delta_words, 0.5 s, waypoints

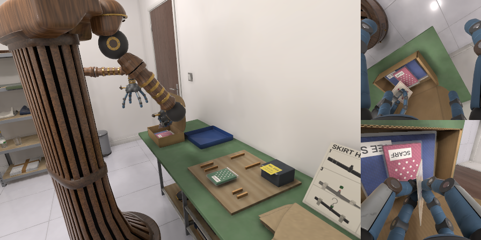R -179 579 1646, -24 83 50, 39 -39 83, 6, tips 0 -12 179, 12 1 179, 1 14 178, -10 0 179. L -425 413 1780, 0 100 0, -60 0 80, 195, tips 0 110 179, 110 0 179, 0 -110 179, -110 0 179. Base. Camera 710, -3 32 95, 100 8 0

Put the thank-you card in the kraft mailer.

R left 4 up 1 away 11 tipaway 1 close 6t500506497i491500495m497495497r514498492 L up 1 near 1 B500500500
